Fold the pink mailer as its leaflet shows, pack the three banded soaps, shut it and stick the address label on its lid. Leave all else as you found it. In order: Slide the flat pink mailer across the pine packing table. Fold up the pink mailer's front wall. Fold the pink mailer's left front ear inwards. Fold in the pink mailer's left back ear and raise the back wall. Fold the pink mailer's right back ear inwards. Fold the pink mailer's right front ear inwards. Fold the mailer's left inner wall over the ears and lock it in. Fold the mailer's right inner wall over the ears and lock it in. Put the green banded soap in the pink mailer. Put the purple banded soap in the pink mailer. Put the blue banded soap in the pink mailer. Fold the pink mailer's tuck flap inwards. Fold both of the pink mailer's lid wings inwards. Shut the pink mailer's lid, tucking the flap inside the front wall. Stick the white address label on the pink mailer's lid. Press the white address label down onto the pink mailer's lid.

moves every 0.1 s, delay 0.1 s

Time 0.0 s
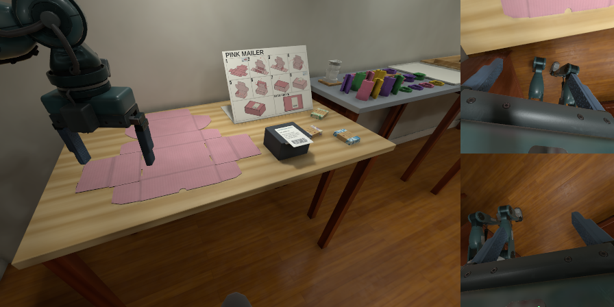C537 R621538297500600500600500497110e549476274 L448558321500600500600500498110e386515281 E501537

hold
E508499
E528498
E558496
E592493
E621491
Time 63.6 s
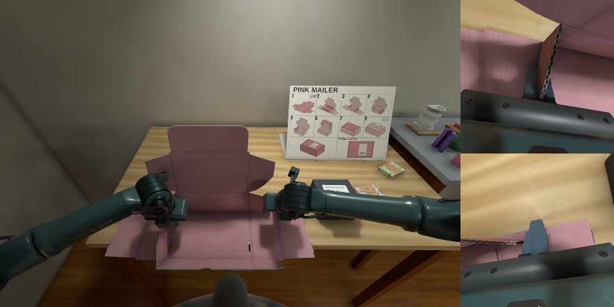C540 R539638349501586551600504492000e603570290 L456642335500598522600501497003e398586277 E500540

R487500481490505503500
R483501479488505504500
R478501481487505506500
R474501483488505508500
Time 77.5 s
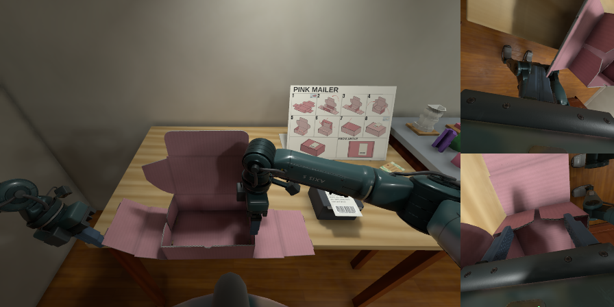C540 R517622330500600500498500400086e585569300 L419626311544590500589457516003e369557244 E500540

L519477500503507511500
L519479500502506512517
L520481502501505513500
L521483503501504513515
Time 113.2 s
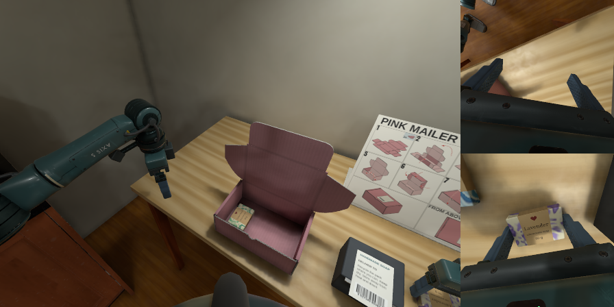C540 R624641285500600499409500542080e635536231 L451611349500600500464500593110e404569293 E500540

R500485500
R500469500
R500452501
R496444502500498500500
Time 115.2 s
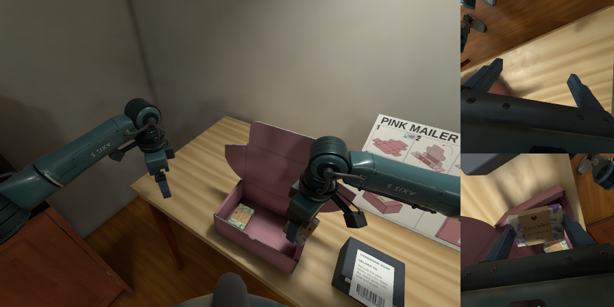C540 R542611318501600499429500430079e609564287 L451610349500600500464500593110e404569293 E500540

R464509529501486501500
R477514518501491500500
R490511508
R497505503
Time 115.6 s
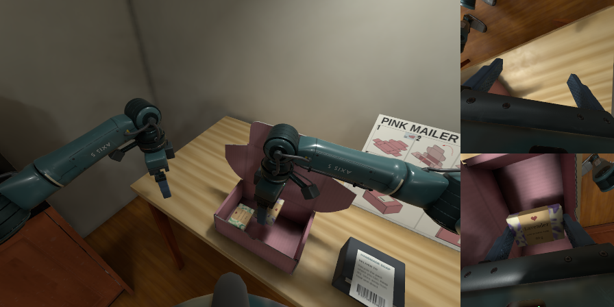C540 R527614330501600499445500417079e593566298 L451610349500600500464500593110e404569293 E500540

R500501501501500501500
hold
hold
R501510500
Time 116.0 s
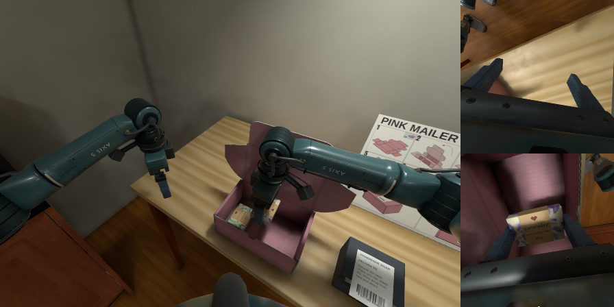C540 R526616331500600500446500416079e592566298 L451610349500600500464500593110e404569293 E500540

R501522500499500500500
R501533500
R500537500
R500534500
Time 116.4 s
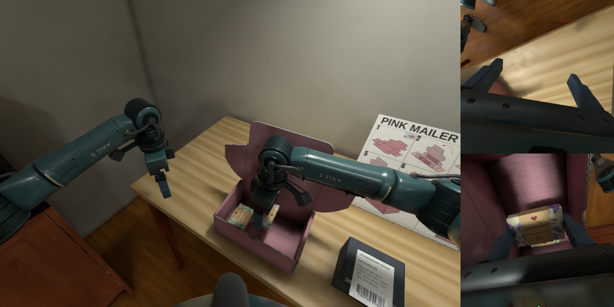C540 R526624331500600499446500416079e592569297 L451610349500600500464500593110e404569293 E500540

R500527500
R499523500
R499521499500500501511
R499513500
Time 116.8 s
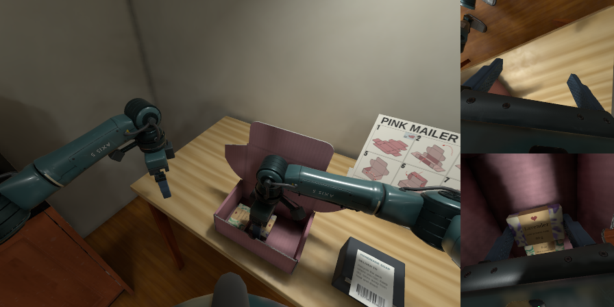C540 R526636331500600499446500416079e590574295 L451610349500600500464500593110e404569293 E500540

hold
R500500500
R500497500
R501485500
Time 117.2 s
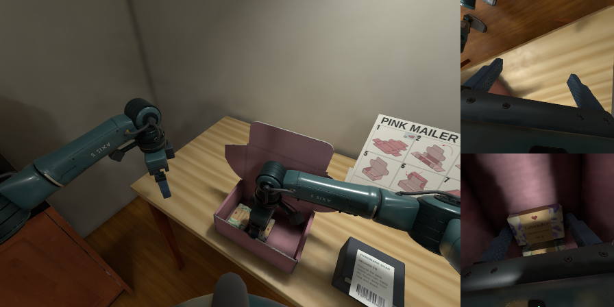C540 R526640331500600499446499416090e590576295 L451610349500600500464500593110e404569293 E500540

R501469500
R501453500
R503444498500500499517
R515448489
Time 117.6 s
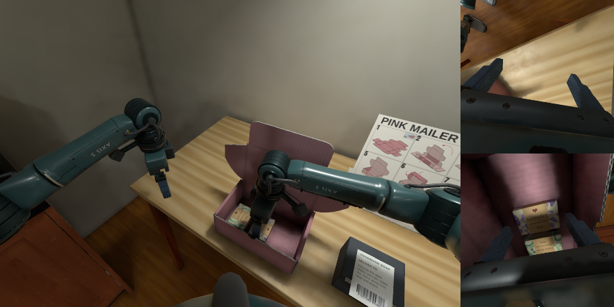C540 R526628331499600500446499416090e592571296 L451610349500600500464500593110e404569293 E500540

R528461478
R541479467
R548493461
R552500458
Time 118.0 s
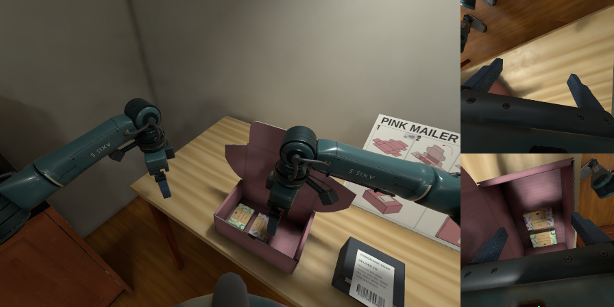C540 R539611321500600500446500416107e609563288 L451610349500600500464500593110e404569293 E500540

R552501458
R553501459
R553501460499500501500
R554501461
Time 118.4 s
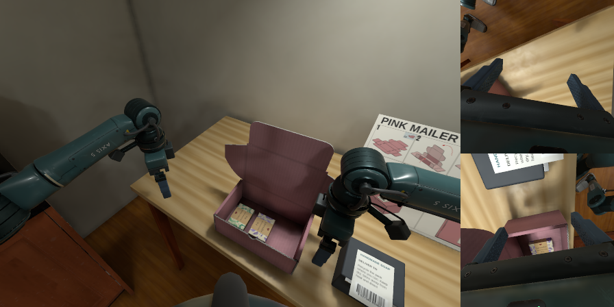C540 R558611306500600500446500416107e624558271 L451610349500600500464500593110e404569293 E500540

R554501461
R554501462
R554500463
R554500464e496452431
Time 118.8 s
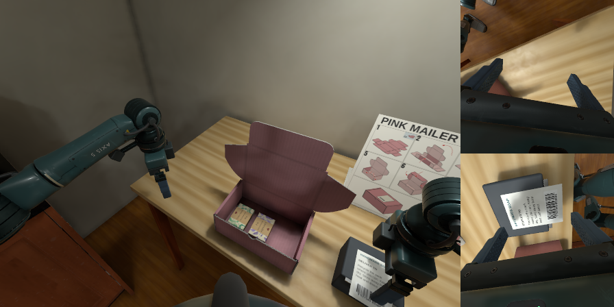C540 R580611289500600500447500415107e635542241 L451610349500600500464500593110e404569293 E500540

R554500464e487457436
R555501464e481460441
R555501463e477465449
R555501463499500501500e477471458
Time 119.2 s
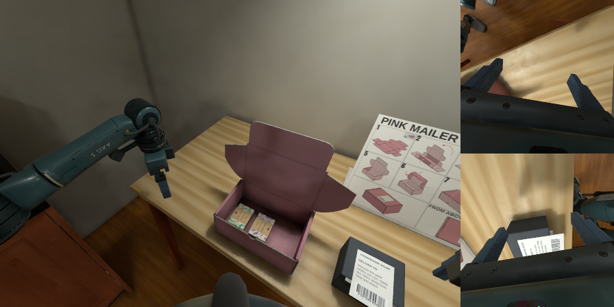C540 R603611274500600500447500415107e631523213 L451610349500600500464500593110e404569293 E500540

R554503465e479479468
R548516468500500500500e488490483
R539529474e498501495
R523535485e507509508
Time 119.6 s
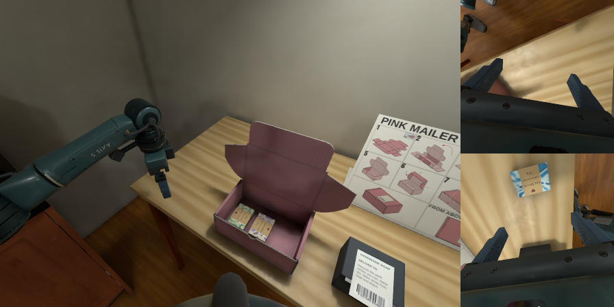C540 R625614259499600500446499416107e623515200 L451610349500600500464500593110e404569293 E500540

R508534495e511513514
R499521500
R499508500
hold
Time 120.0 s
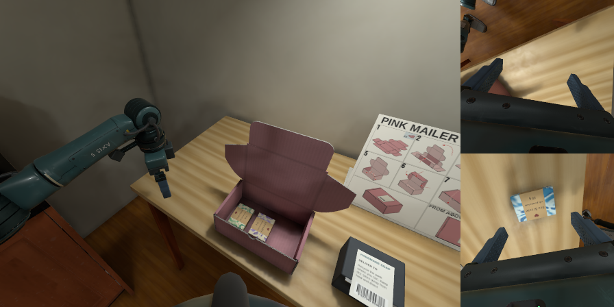C540 R631626255500600500447500415107e626518203 L451610349500600500464500593110e403569293 E500540

hold
R505506498
R510514496
R512521495
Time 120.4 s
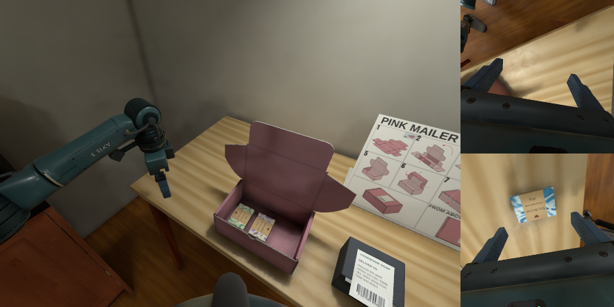C540 R632627254500600500447500415107e626519204 L451610349500600500464500593110e404569293 E500540

R510523496
R506523498
R502520499500500500468
R500513500
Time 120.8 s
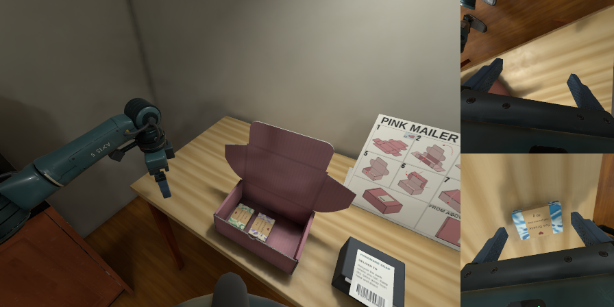C540 R636638253500600500447500415107e630524210 L451610349500600500464500593110e404569293 E500540

R500506500
hold
hold
hold
